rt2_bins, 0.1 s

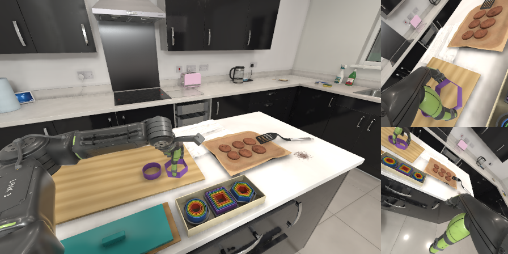R 449 -230 1197, 0 0 -100, 76 65 0, 96, tips 15 -12 123, 21 106 124, 4 106 125, -13 107 122, -28 104 102. L 472 331 1045, 0 0 -100, -92 -40 0, 72, tips 15 -2 125, 24 -90 126, 7 -90 125, -10 -41 57, -21 -41 51. Base. Camera 101 48 1440, 76 46 -46, 52 -86 0

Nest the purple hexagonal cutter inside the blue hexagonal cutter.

0 128 128 128 128 128 128 0 128 128 128 128 128 128 128 128 128 128 128 128 128 128 128 134 109 128 128 128 128 102 128 128 128 128 128 128 128 128 128 127 127 127 128 127 128 128 128 128
